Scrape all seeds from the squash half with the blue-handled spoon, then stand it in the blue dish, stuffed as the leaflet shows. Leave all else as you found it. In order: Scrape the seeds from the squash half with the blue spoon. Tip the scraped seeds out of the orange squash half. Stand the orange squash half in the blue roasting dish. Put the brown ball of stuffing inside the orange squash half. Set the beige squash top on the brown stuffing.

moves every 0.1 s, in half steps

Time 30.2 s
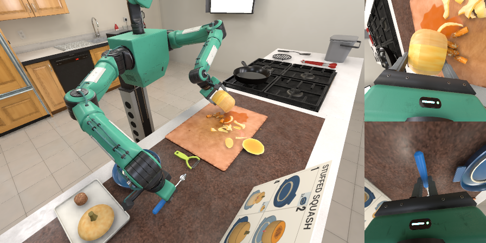C536 R478642339518596523421500562015e403572393 L547621475561575525430566472085e546545542

R496566501
R497542505500502500500
R497518505 L497492503501500496500
hold
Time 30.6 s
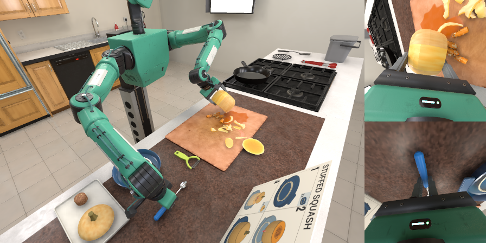C536 R478650339518596522422500562015e404576393 L547621475562574525431567472085e546545541

R499500504500500500500
hold
R499500504502500500527
hold
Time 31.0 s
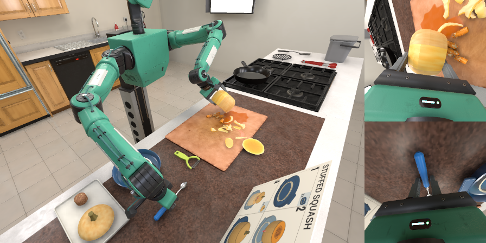C536 R478650338517596522422500562038e405577393 L547621475562574525431567472085e546545541

hold
hold
hold
hold
R501468514 L503490505492496510500
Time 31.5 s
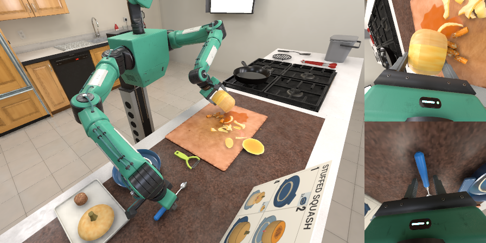C536 R478650339517596523422499562042e405577394 L547621475562575525431566472085e546545541

R508438523 L506488507485490524500
R512418530e485466498 L509486512483486531500
R514420534 L509486512483488531500
R515424535500502500500 L510486508482488529500
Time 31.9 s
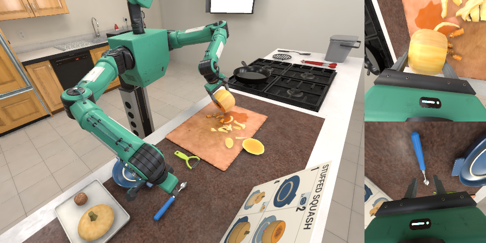C536 R481635344518596522422500562042e400570393 L549620476540590519421544458085e553547551

R518432539500504500500 L507484504482488529500
R519438545499506502500 L507484504482486529500
R526444553499506502504 L508484506481486531500
R529452561499508502500 L508484508481488531500e524524546
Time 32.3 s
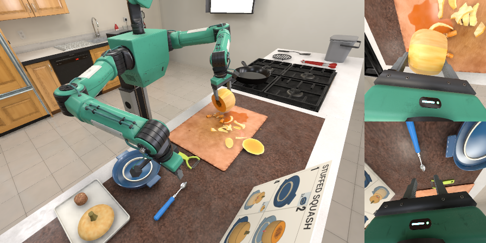C536 R486623353517596520425500566046e396566393 L550618476517598509418519446085e559551561

R530460565499512504500 L506484507480488530500e521526542
R533468566499512504500 L500486502478488528500e518528539
R533474568497512505504 L493492498476488527500e516532539
R533478568497514505500e516488500 L488496493473488523500e514530542
